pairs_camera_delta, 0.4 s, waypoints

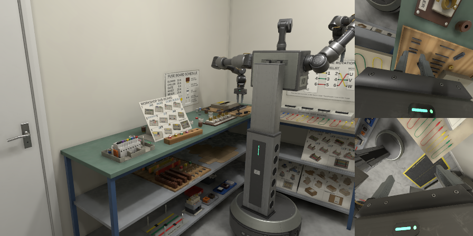R 1188 -433 2018, 1 97 25, 95 -9 31, 110. L 589 -157 2539, 0 97 25, -81 -15 57, 30. Base. Camera 635, -1 -97 -25

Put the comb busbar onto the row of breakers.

R: position x=-2 y=+0 z=-2 rotation rx=+0.1 ry=+0.0 rz=-0.1 | L: position x=-2 y=+0 z=-2 rotation rx=+0.2 ry=+0.0 rz=-0.1 | base forward=+38 left=-1 turn_left=-2.4
